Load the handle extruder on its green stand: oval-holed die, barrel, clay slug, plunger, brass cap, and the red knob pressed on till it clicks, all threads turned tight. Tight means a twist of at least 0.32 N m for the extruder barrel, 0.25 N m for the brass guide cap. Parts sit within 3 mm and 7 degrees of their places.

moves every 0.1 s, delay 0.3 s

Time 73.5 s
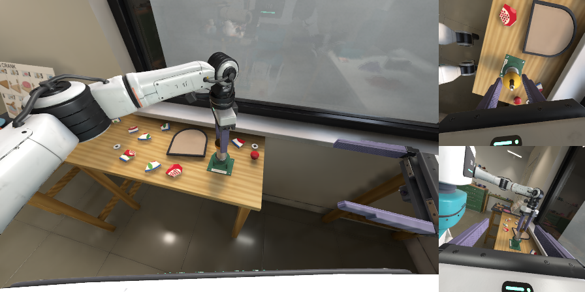C549 R563565289405507532530481593128e606595204 L502602340500600500476500597056e439537300

L500500500500501500490
L500500500500512500490
L500500500500527500500
L500500500500539500500
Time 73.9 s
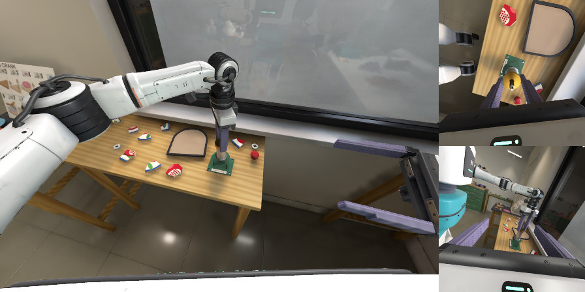C549 R563565289405507532530481593128e606595204 L502602340500600500476500597047e439537300

L500500500500547500500
L500500500500551499500
L500500500500551499500
L500500499500551500500
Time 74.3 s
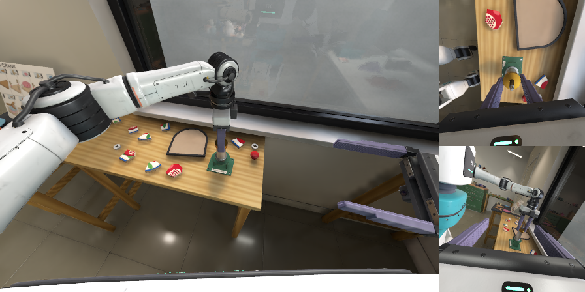C549 R563565289405507532530481593128e606595204 L502602340500600500520500598047e439536300

L500500499500552500500
L500500499500552499500
L500500499500551499500
L500500499500551499500
